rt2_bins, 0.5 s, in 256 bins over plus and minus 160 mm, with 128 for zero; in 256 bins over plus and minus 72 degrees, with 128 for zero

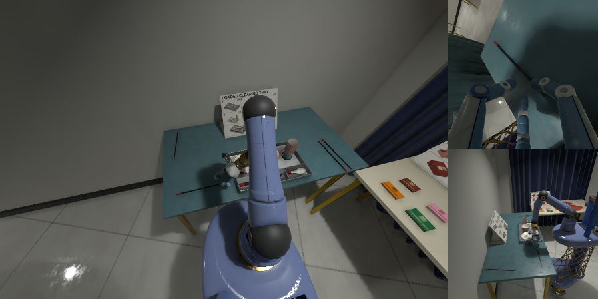R 405 75 842, -2 72 -69, 7 -69 -72, 27, tips 0 -22 147, 19 11 147, -19 11 147. Base. Camera 14 134 1601, 61 -14 -78, -23 -97 0

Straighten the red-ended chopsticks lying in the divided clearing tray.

0 119 83 167 115 109 156 109 128 107 128 146 139 128 109 138 128 128 128 128
